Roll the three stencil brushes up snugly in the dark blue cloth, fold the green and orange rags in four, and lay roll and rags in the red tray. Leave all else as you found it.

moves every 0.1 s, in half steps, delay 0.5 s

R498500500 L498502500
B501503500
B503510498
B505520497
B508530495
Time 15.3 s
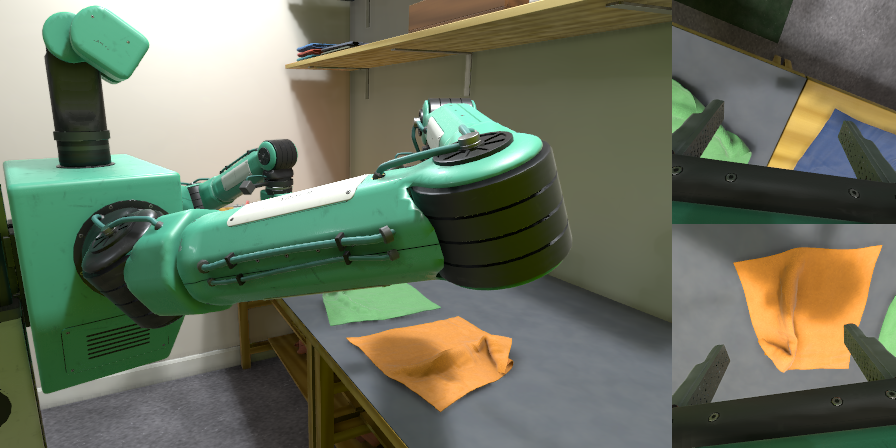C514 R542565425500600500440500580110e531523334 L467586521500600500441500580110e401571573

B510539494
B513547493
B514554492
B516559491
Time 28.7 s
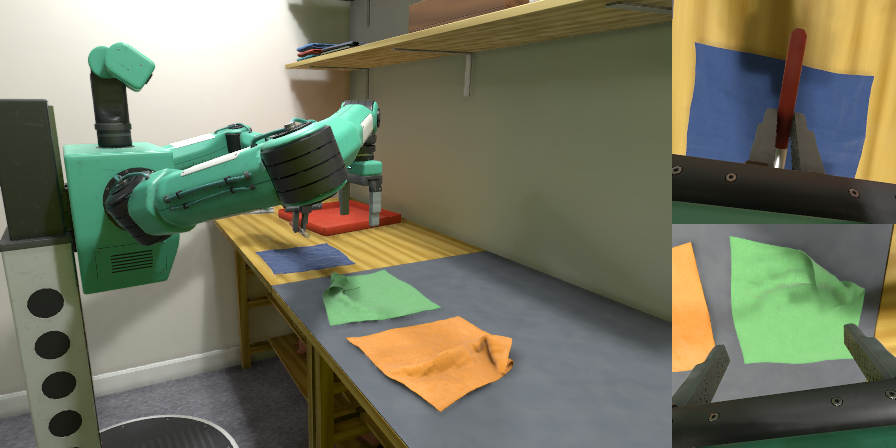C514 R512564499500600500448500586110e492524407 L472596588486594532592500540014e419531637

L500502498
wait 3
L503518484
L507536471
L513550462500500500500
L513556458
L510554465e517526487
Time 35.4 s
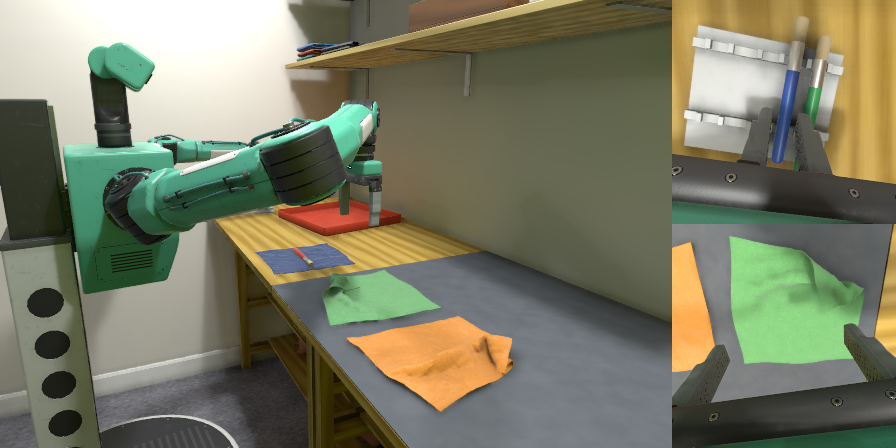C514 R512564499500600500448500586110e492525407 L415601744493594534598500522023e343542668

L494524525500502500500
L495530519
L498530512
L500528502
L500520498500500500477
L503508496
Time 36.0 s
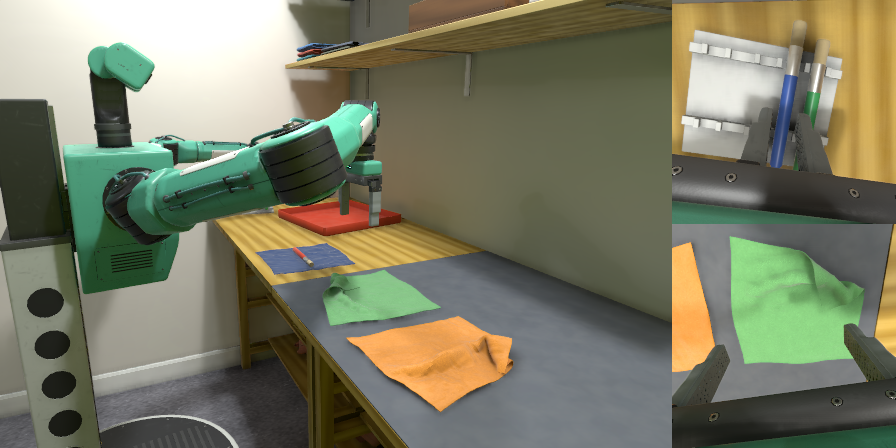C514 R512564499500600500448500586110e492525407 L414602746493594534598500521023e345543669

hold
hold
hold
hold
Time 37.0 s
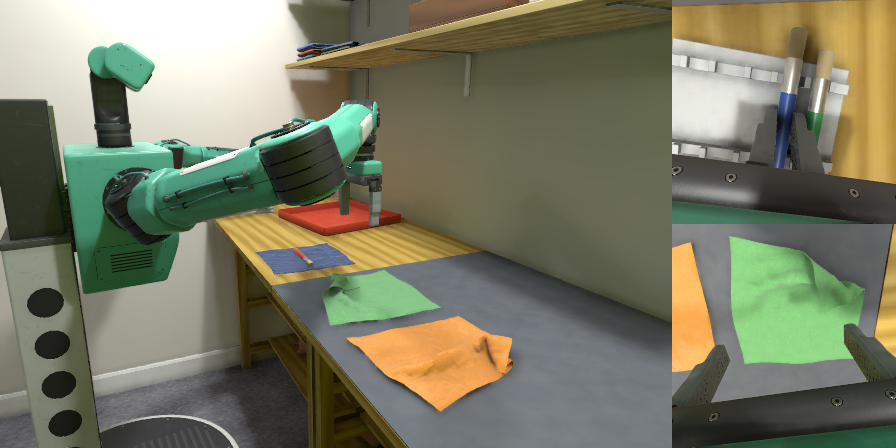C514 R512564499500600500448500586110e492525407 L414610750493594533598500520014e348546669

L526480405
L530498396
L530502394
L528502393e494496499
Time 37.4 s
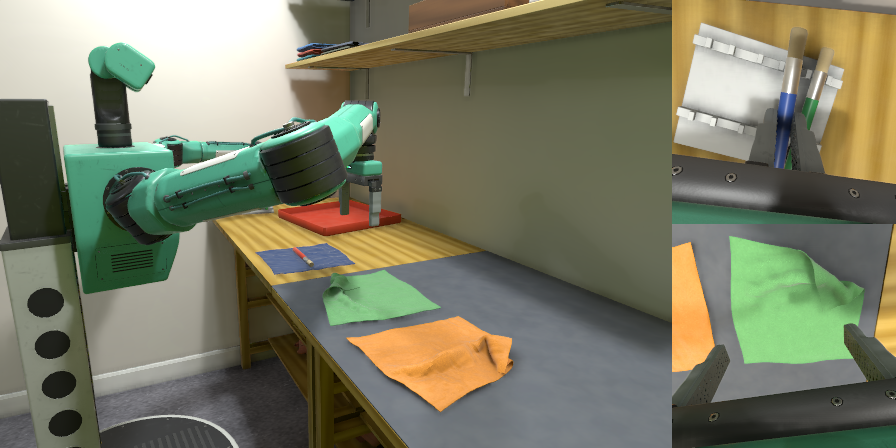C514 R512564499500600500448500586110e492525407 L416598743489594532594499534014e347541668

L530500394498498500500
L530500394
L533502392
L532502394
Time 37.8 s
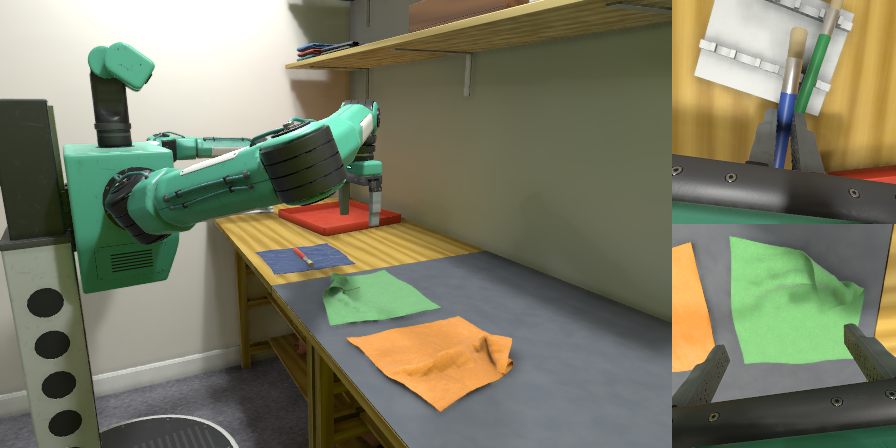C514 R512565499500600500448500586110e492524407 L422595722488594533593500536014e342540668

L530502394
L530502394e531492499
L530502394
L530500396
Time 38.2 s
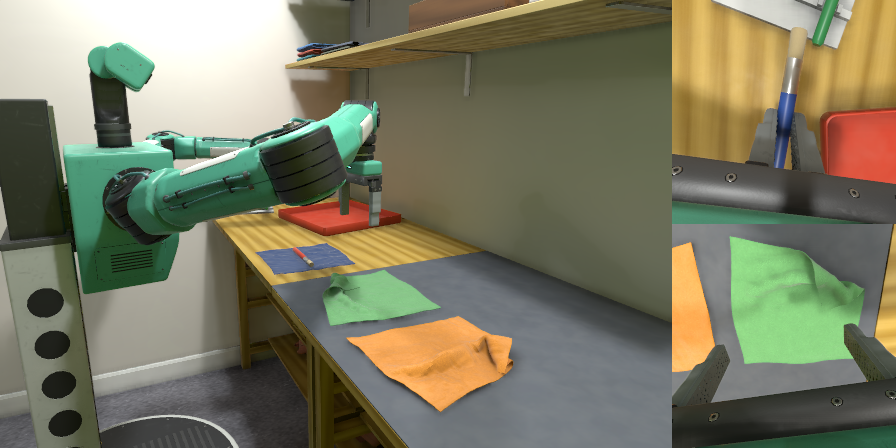C514 R512565499500600500448500586110e492525407 L428595703488594532593500536014e343538668

L530500396500498502500
L530500396e550492494
L530502396e550490492
L530500396e552494491
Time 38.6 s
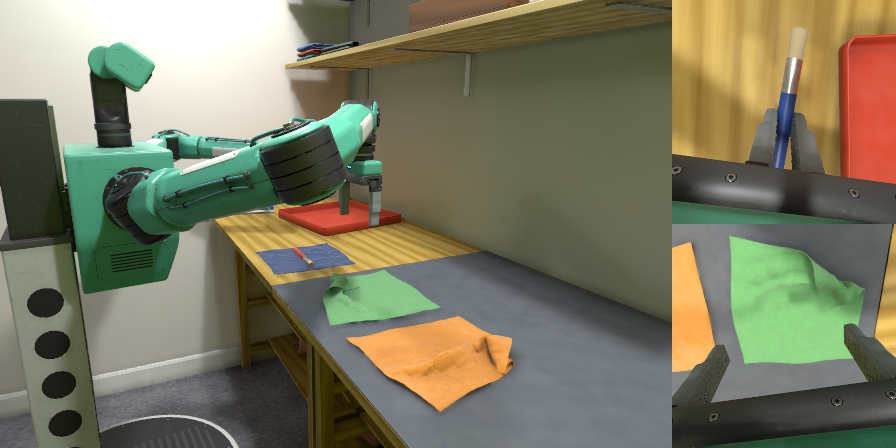C514 R512564499500600500448500586110e492524407 L435595680488594532593500536014e348537668

L530500396e555496489
L530500396e562496484
L530500398e562498482
L528500397500498500500e563496478
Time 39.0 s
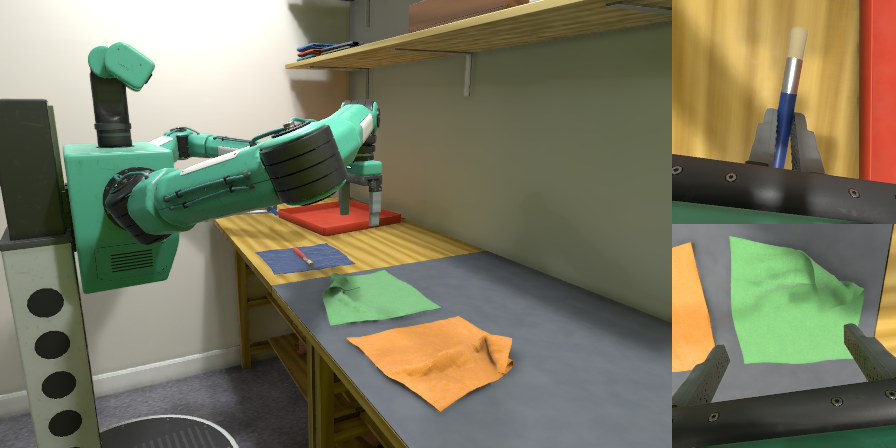C514 R512565499500600500448500586110e492524407 L443595655487594532593500537014e363534666

L530500398e565498475
L530500396e568498469
L530502396e569496463
L530502396
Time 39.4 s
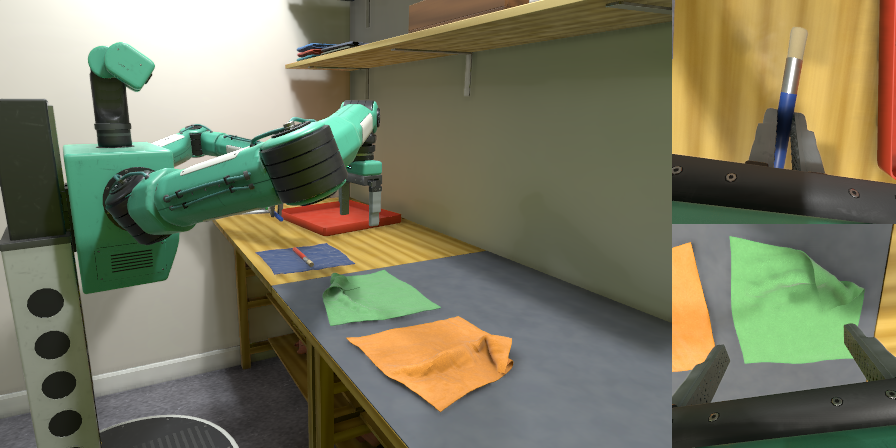C514 R512564499500600500448500586110e492524407 L450595633487594532593500537014e379532662

L530506398
L529520403500498500500
L525534411
L520540432
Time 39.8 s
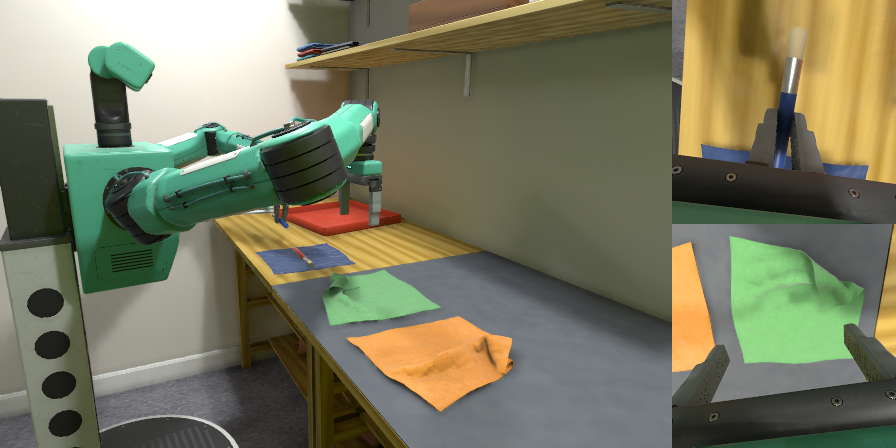C514 R512565499500600500448500586110e492524407 L456595611487594532593500538014e397530654

L514536456498498498500e523518482
L504524478
L499508492500500500500
hold
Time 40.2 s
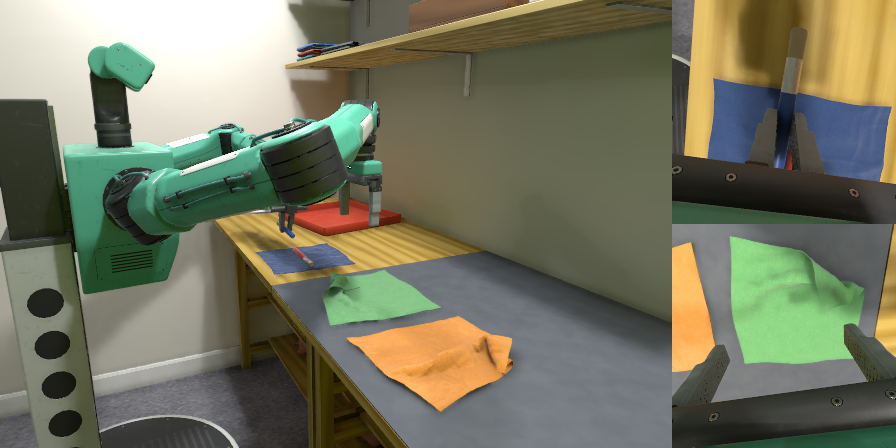C514 R512565499500600500448500586110e492524407 L463599590486594532592500539014e414533642

hold
hold
hold
L500500500
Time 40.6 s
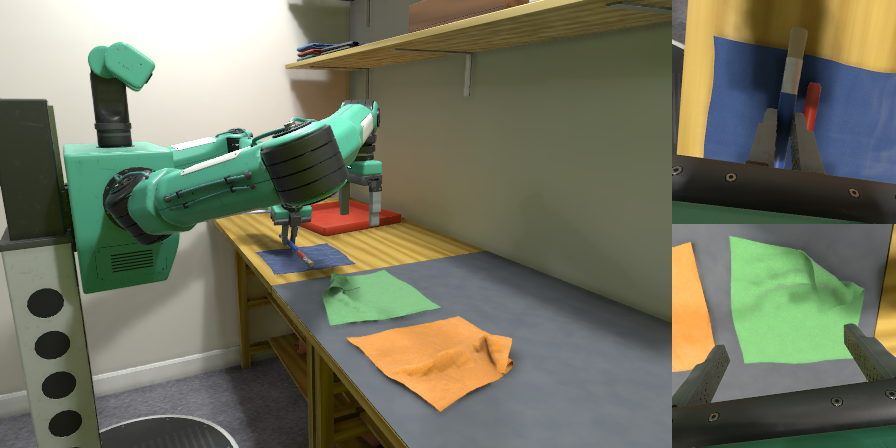C514 R512564499500600500448500586110e492524407 L464604584486594531592500539014e418535639

hold
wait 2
L508512477
L517524458
L520532455
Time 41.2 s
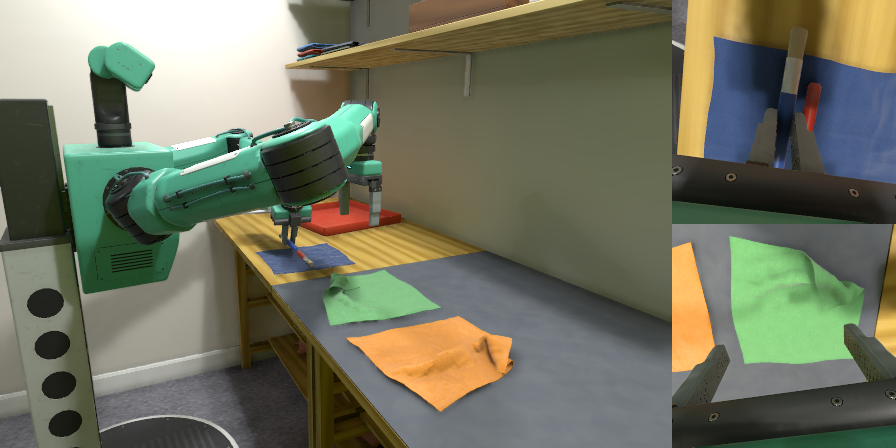C514 R512564499500600500448500586110e492524407 L464604584486594531592500539014e418535639

L517536462
L508534477
L502530490500500500510
L500518498500500500506
hold
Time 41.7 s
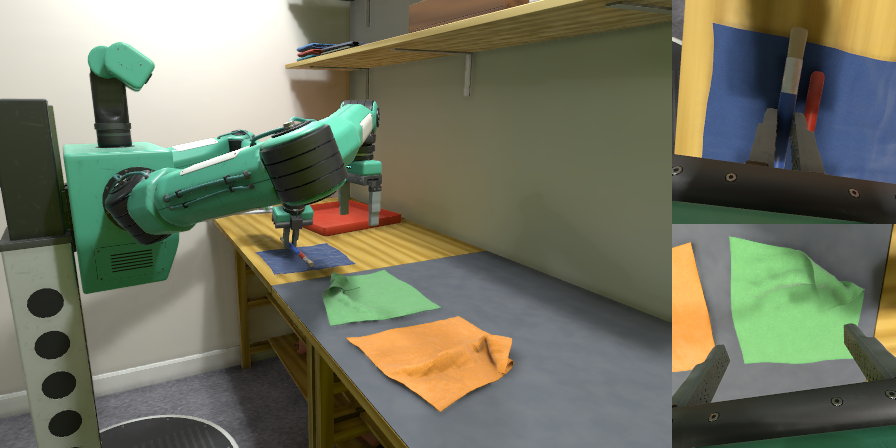C514 R512565499500600500448500586110e492524407 L467607579486594532592500540014e424538634

hold
hold
hold
hold
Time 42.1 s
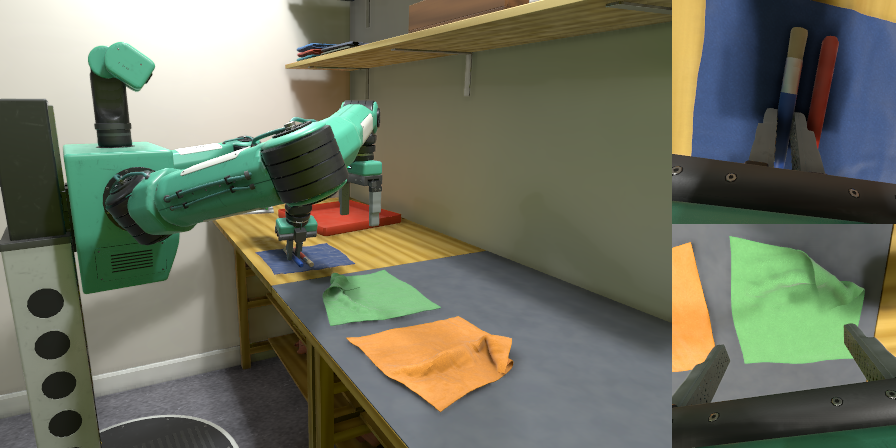C514 R512564499500600500448500586110e492524407 L468613575486594532592500540023e426541631

hold
L501484494500512500500
L503460492500522500500e488468508
L502432498500522500500
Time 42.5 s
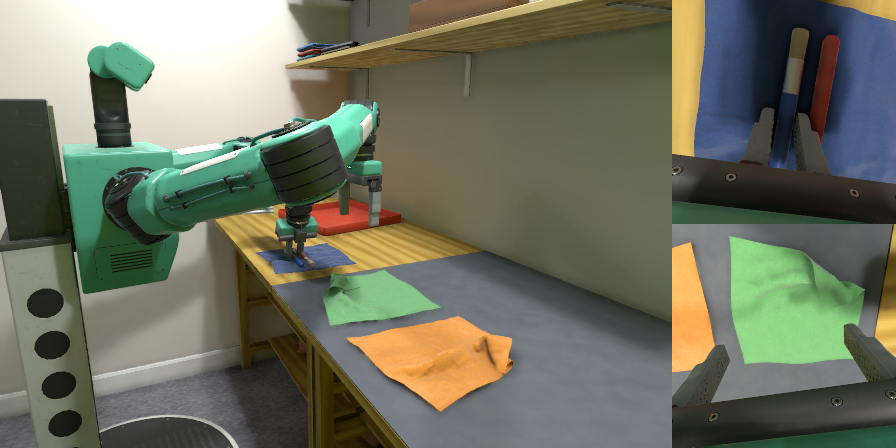C514 R512565499500600500448500586110e492524407 L469613575486594532592500539020e426541631

L496420511500516500500
L487432542500508500500
L479454574500504500500
L474478591
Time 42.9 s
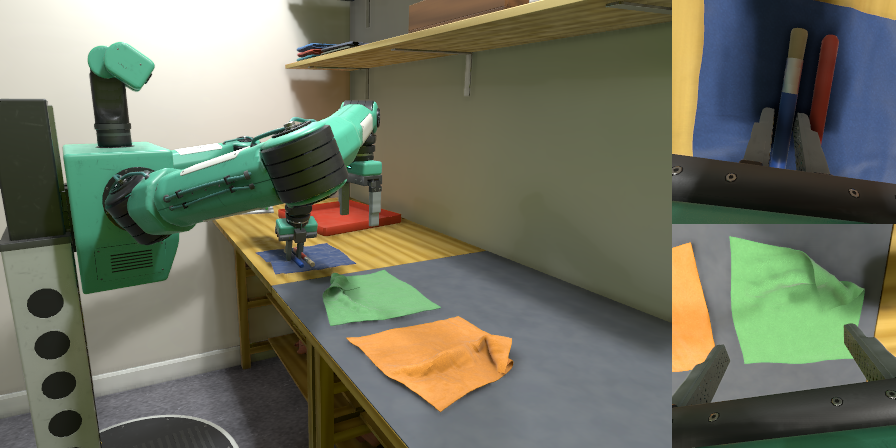C514 R512565499500600500448500586110e492524407 L469612575487594532593500536020e426540631

L474494595e416496573
L474500595e416500567
L474500595500500500503e412504564
L471500597
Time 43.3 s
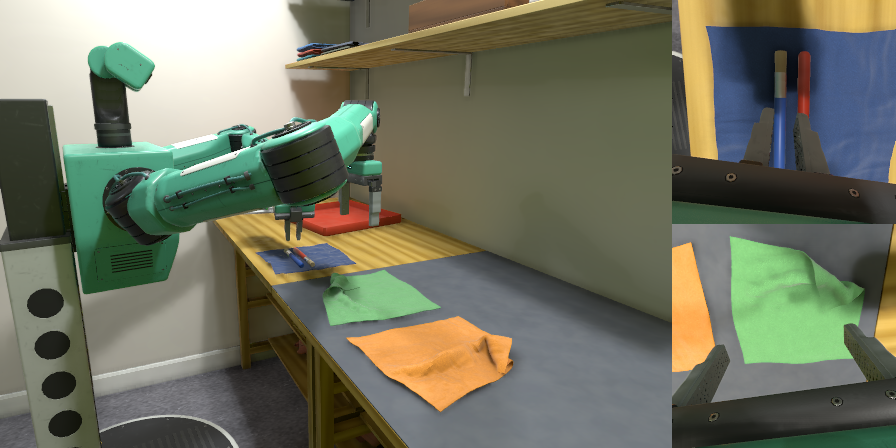C514 R512564499500600500448500586110e492524407 L467596581492594533597500524020e418530638

L471500597
L473502597
L473500597
L471500597502502500500e411506535
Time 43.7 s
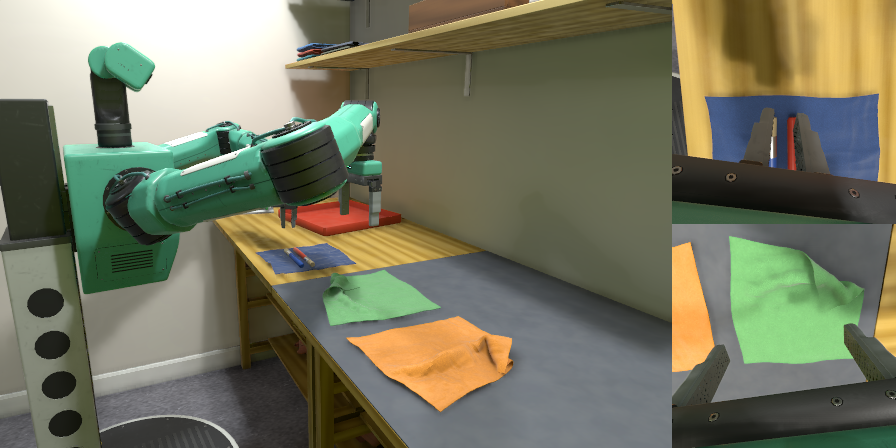C514 R512565499500600500448500586110e492524407 L462594603492594533597500524022e401530651

L473500597
L474500595
L473500597
L473500597
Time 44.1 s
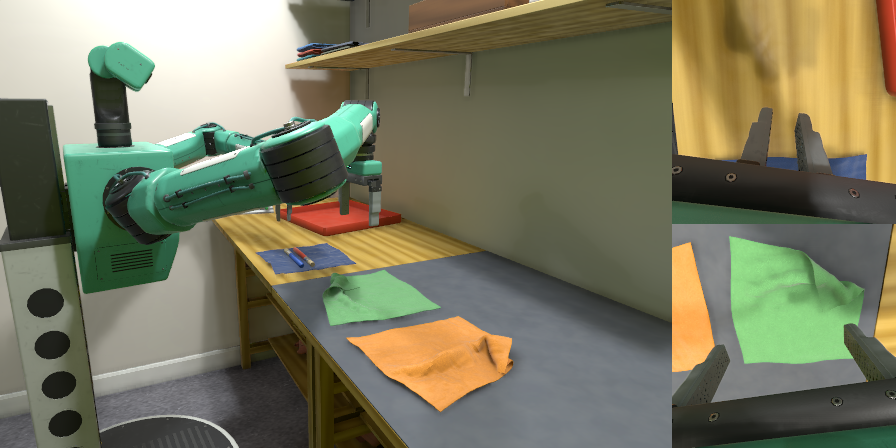C514 R512564499500600500448500586110e492524407 L455594625492594533597500524023e384532660

L473500597500500498503e429512514
L473500597e433510511
L473500597e442512508
L471500597502502500500
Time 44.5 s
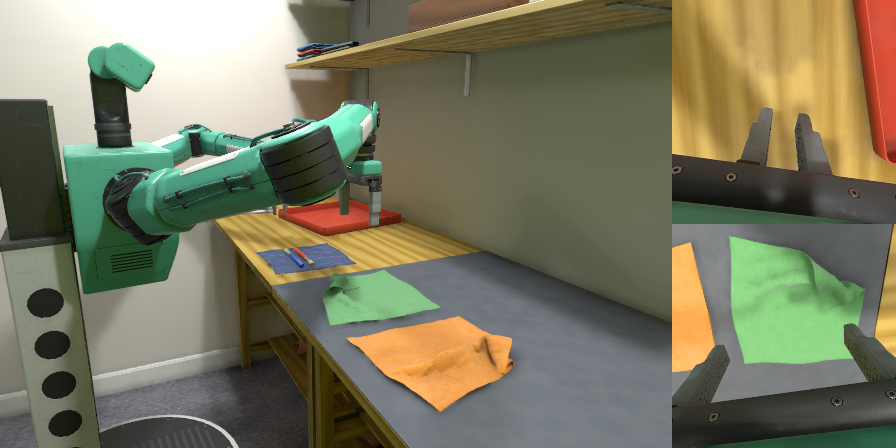C514 R512564499500600500448500586110e492525407 L449594646492594533597500523023e368534665

L473500597
L473500597
L474500595
L471500597e473508502
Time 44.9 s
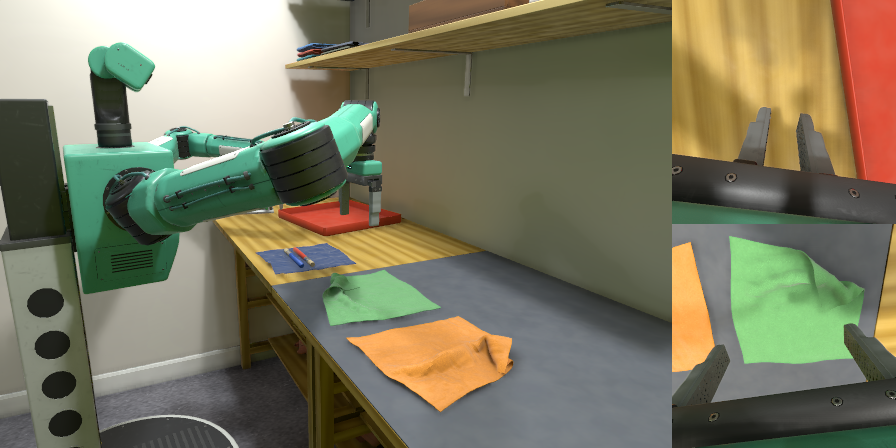C514 R512564499500600500448500586110e492525407 L444594666492594533597500523026e359535667

L473498597e480506501
L473498597e486504500
L474500595500502498503
L473498597
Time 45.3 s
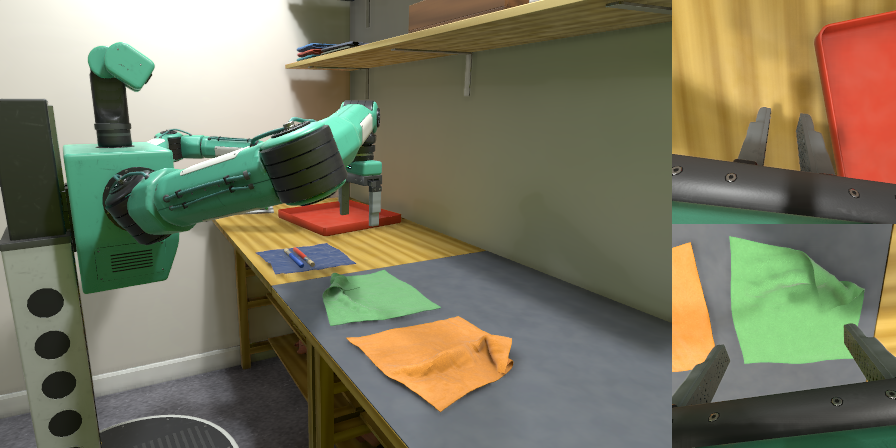C514 R512565499500600500448500586110e492524407 L437594690492594533598500522026e348538668

L473502597
L474512593
L477520585502502500500
L483526566
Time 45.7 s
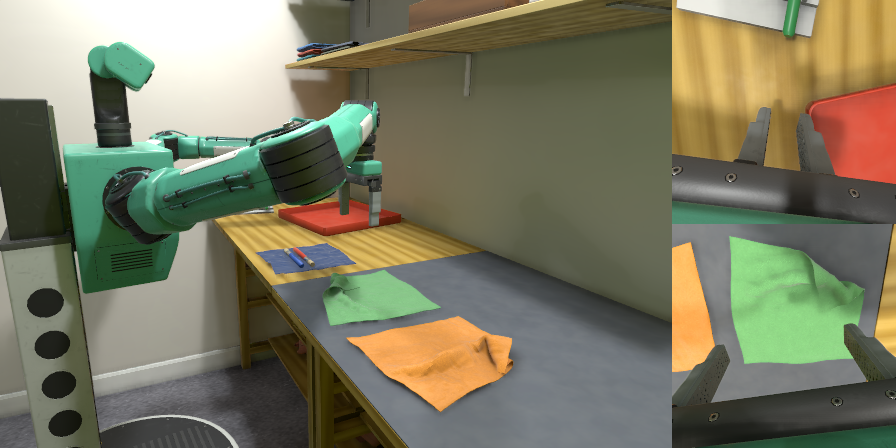C514 R512565499500600500448500586110e492525407 L431594712492594533598500522026e345538668

L489524543502502500500e522510500
L495514517
L500504502
hold
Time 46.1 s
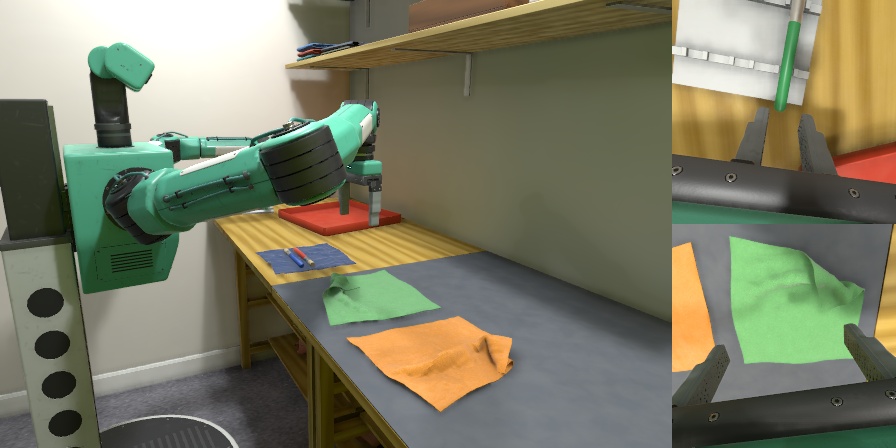C514 R512564499500600500448500586110e492525407 L425596733493594532598500521029e348541668

hold
hold
hold
L499498494
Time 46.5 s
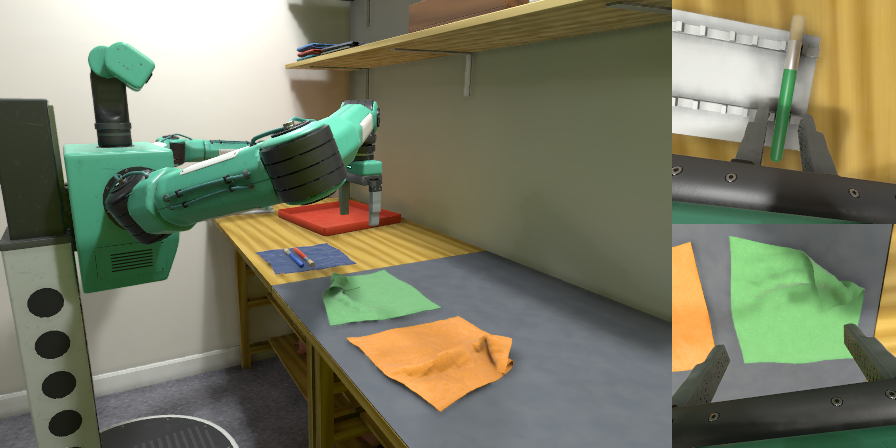C514 R512564499500600500448500586110e492524407 L423600742493594533598500520029e351541669

hold
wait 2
L496510511
L493522527
L493530527
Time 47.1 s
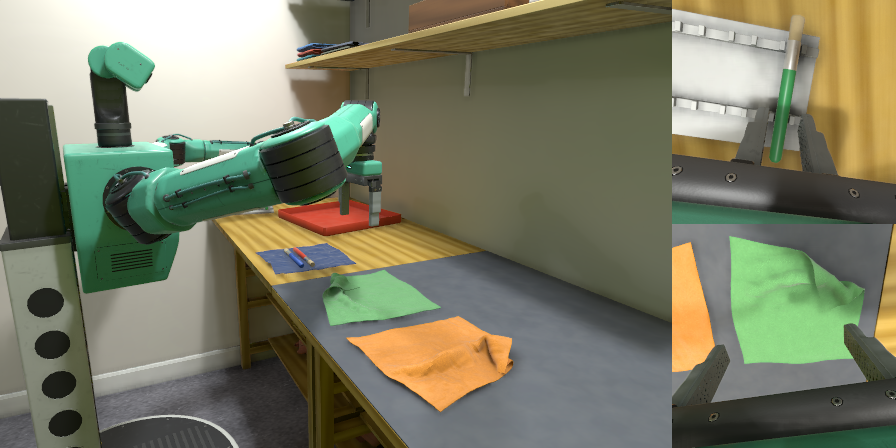C514 R512565499500600500448500586110e492524407 L423601742493594533598500520029e350541669

L497530518
L499528506502500498500
L498524498
L497516495
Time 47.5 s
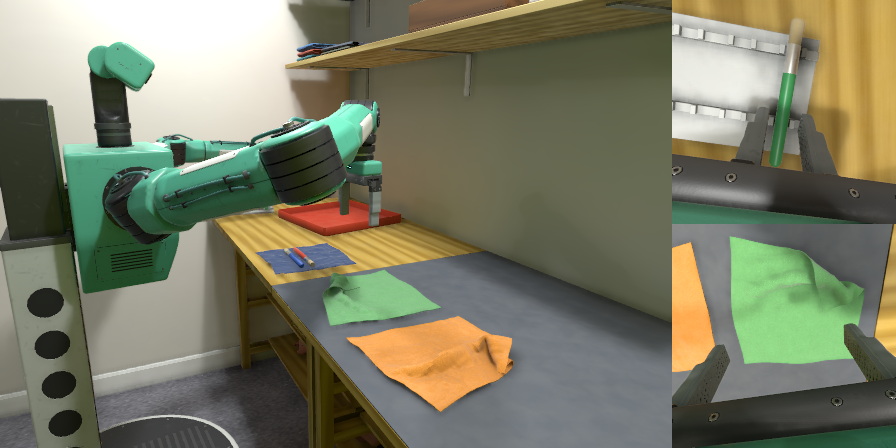C514 R512564499500600500448500586110e492524407 L422603745493594533598500520029e352542669

hold
hold
L501498496500500500471
hold
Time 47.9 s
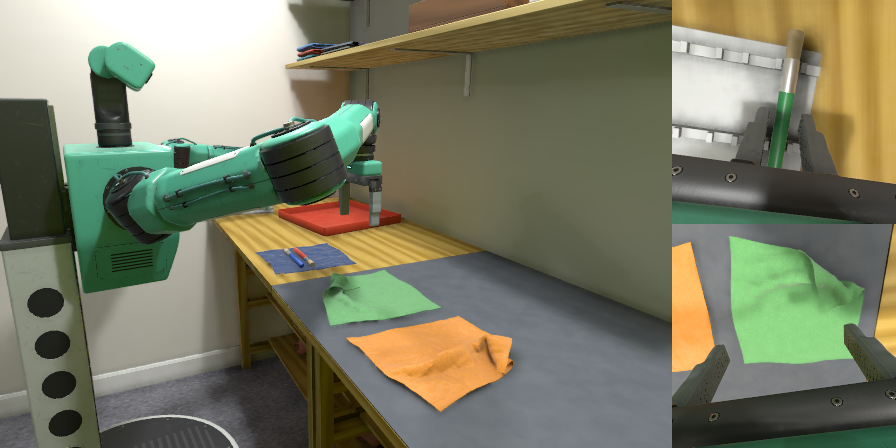C514 R512565499500600500448500586110e492524407 L422609748493594534598500520029e354545669

hold
hold
hold
hold
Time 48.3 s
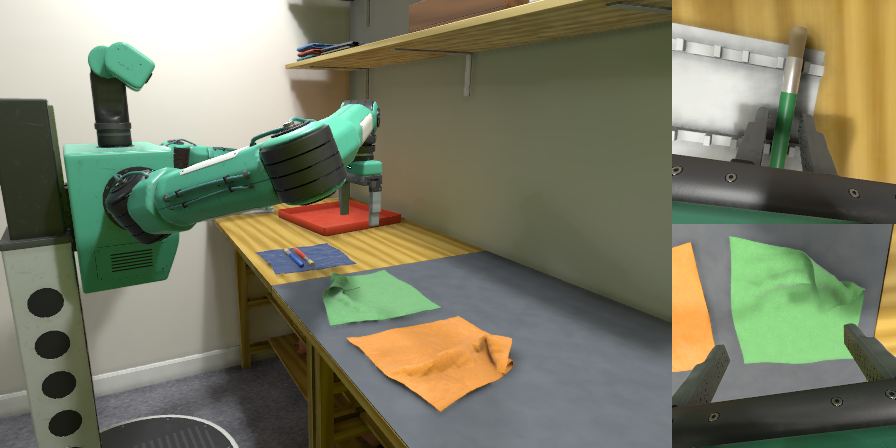C514 R512564499500600500448500586110e492524407 L422610748493594534598500520028e354546669

L498476489500488500500
L499452482500478500500
L504436466500478500500
L507434448500484502500e496474497
L511454425500492502500e482480499
L519480404e476492500
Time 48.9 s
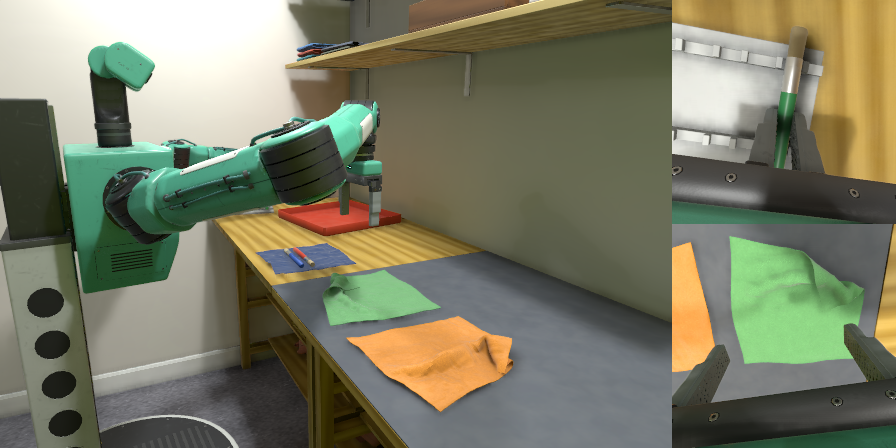C514 R512565499500600500448500586110e492524407 L422610748493594533598500521014e354545669

L520496396498498500500e476498500
L521500392
L523502392
L523502392
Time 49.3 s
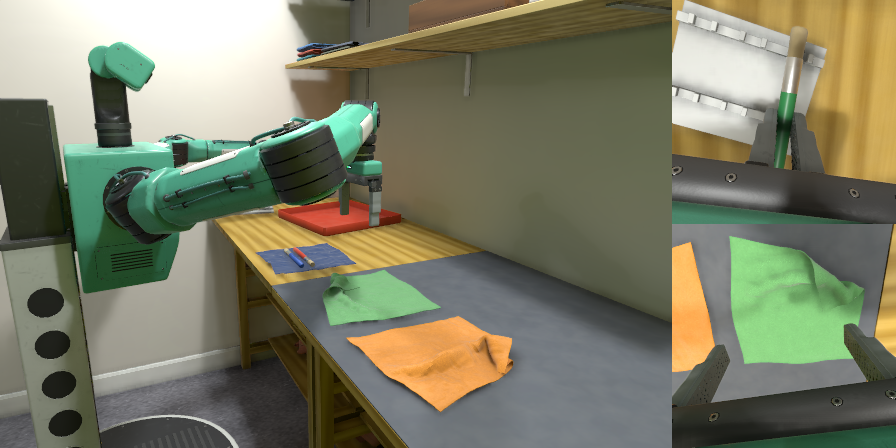C514 R512565499500600500448500586110e492524407 L423598741488594533594500534014e353540668

L521502392
L521502392e508496499
L523502392498498502500
L523502392
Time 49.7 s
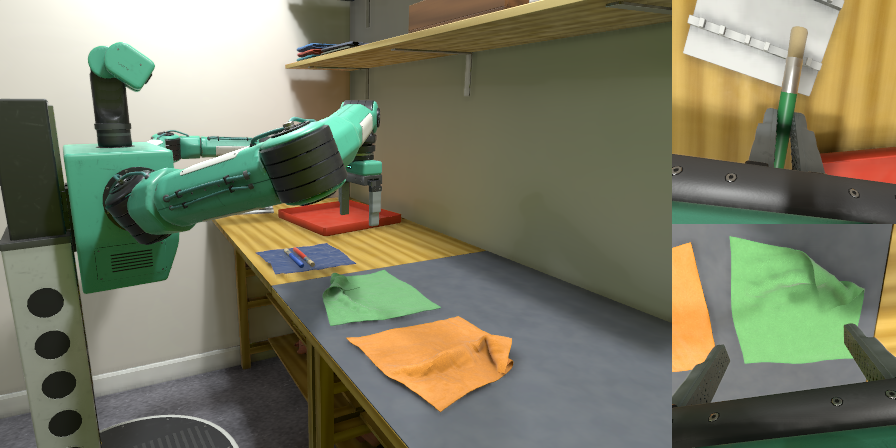C514 R512564499500600500448500586110e492524407 L427595720488594533593499536014e347538668

L523502392
L523502392
L522500394e529496499
L520502394e537492496
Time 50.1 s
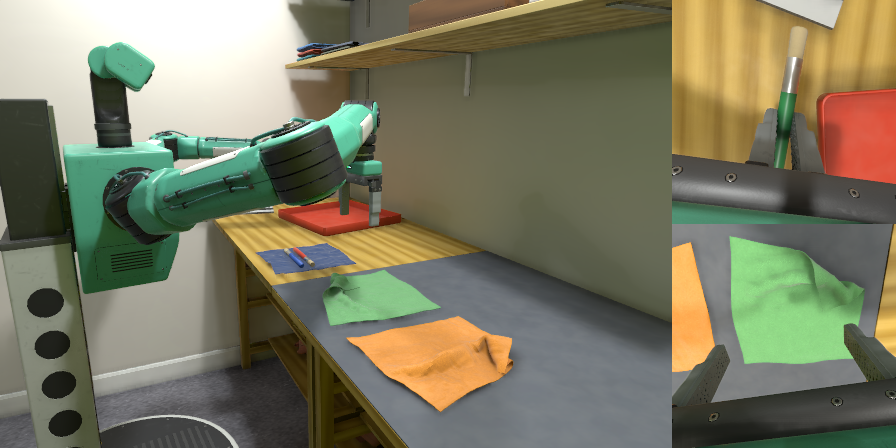C514 R512565499500600500448500586110e492525407 L432595698488594533593499536014e346538668

L520502394e539490495
L520502394
L522500394500498500500
L522500396
